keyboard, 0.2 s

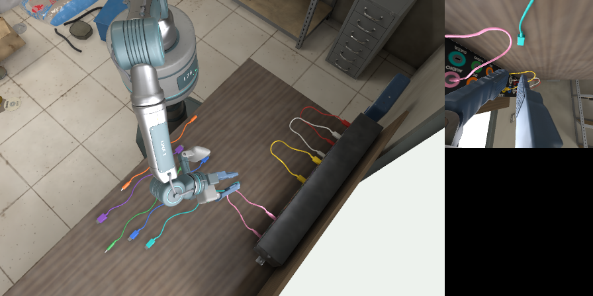R 48 956 294, 75 58 32, -28 -16 95, 21. Base. Camera 1067, 1 92 38, 100 -1 0

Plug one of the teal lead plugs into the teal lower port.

> f4 w1
